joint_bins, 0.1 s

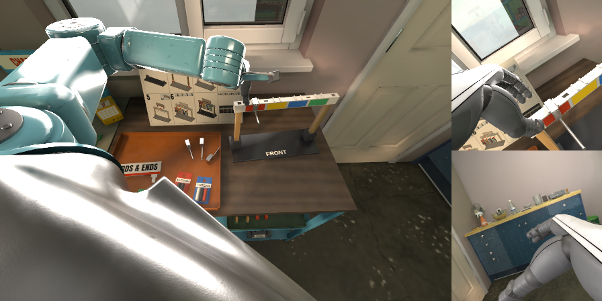R joints -53 13 28 109 40 23 62, 233 -493 100, 93 16 -34, 25 -93 25, 96, tips 15 -12 123, 21 106 124, 4 106 125. L joints 84 60 -82 132 36 -95 111, 484 262 270, 28 -10 -95, -78 -61 -16, 42, tips 15 -18 124, 21 -75 125, 4 -76 125. Torso joints 358. Base. Head 38 55. Camera 108 44 602, 45 35 -82, 62 -79 0

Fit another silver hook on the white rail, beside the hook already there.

128 128 128 128 128 128 128 255 128 128 128 128 128 128 128 128 128 129 129 126 127 132 123 116 121 128 128 128 128 128 128 128 128 128 128 128 128 128 128 128
